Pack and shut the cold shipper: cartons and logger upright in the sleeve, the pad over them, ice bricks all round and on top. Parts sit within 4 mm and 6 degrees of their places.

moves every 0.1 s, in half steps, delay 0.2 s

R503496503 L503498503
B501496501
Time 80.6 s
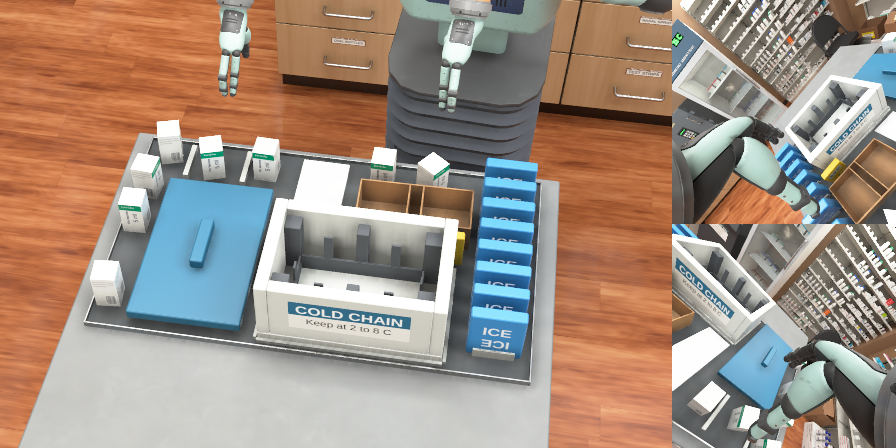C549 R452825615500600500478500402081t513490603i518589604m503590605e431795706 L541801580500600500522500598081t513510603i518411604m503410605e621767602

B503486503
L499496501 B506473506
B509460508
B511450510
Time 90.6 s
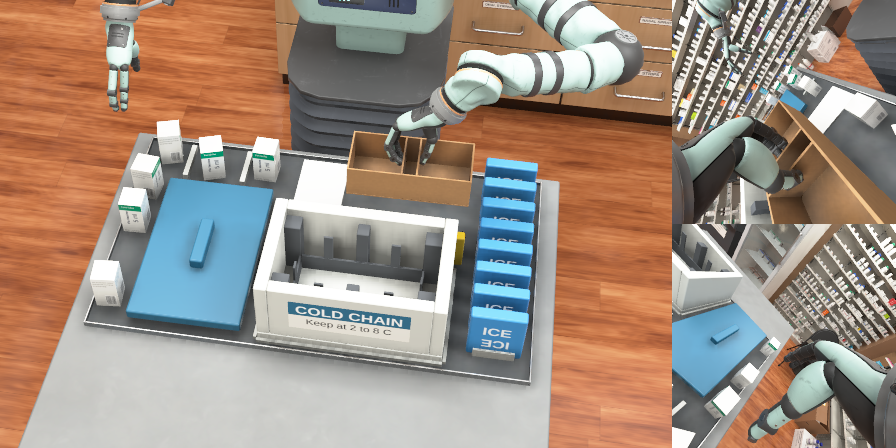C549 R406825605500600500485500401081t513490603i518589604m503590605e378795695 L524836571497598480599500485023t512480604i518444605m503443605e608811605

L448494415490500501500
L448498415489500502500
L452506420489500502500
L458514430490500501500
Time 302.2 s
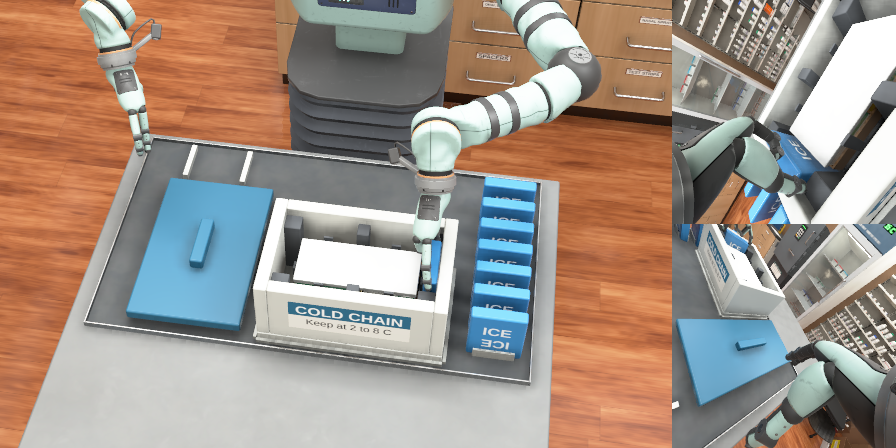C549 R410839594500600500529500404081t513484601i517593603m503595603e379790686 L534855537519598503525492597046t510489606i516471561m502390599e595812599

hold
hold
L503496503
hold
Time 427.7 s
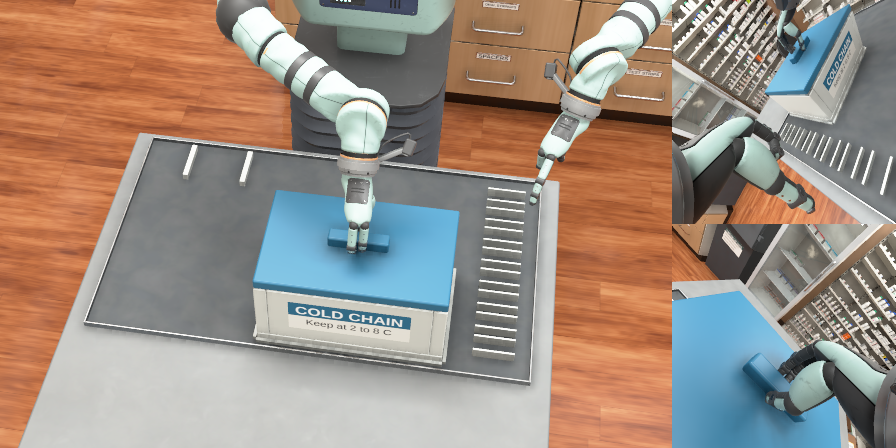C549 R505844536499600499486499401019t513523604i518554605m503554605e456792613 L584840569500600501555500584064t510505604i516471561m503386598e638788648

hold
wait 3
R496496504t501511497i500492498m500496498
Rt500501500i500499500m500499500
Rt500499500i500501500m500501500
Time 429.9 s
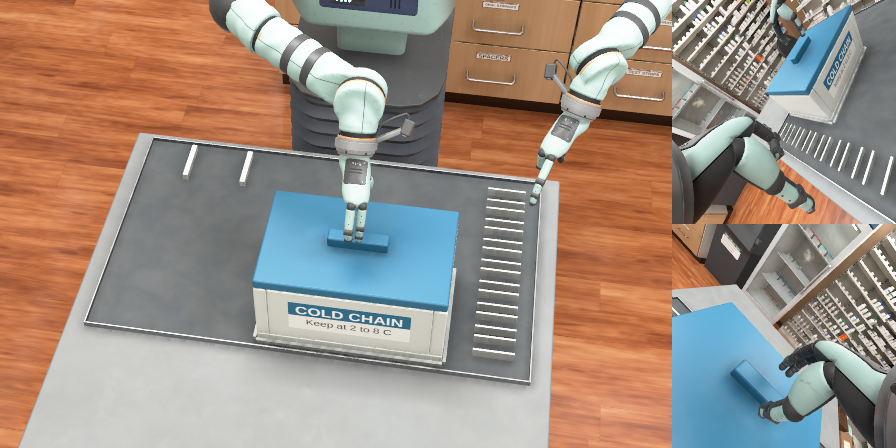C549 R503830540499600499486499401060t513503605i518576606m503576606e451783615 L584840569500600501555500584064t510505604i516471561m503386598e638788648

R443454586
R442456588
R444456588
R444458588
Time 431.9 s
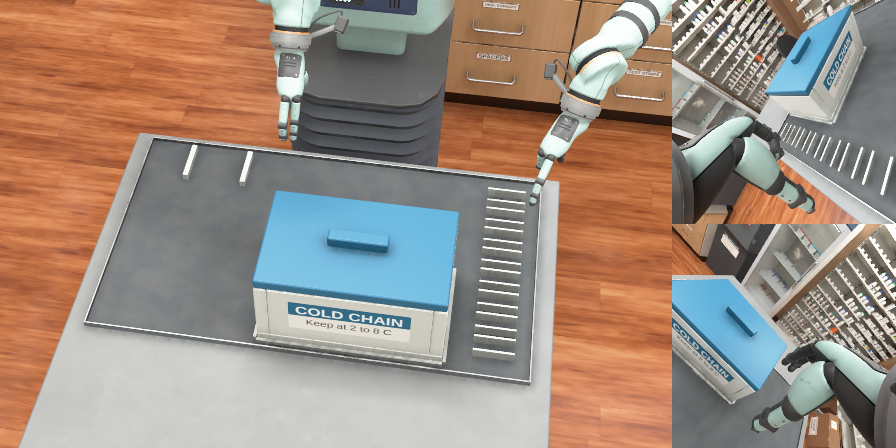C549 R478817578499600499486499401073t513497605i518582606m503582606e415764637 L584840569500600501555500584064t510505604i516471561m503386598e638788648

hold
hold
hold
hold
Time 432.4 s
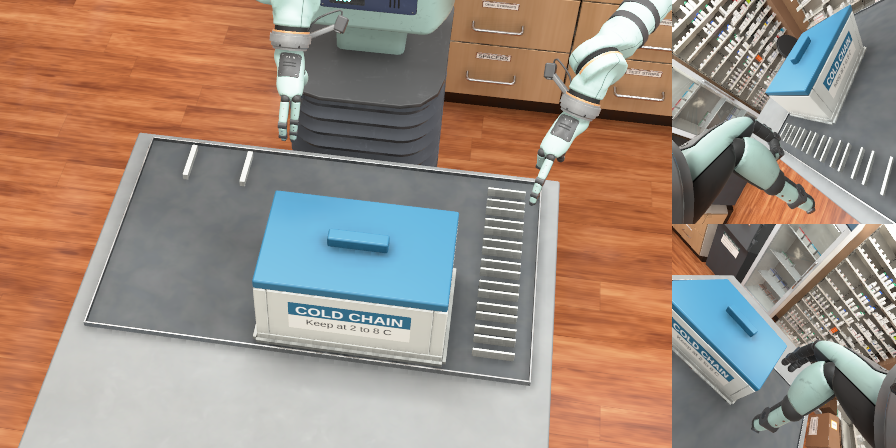C549 R478817578499600499486499401073t513497605i518582606m503582606e415764637 L584840569500600501555500584064t510505604i516471561m503386598e638788648

done
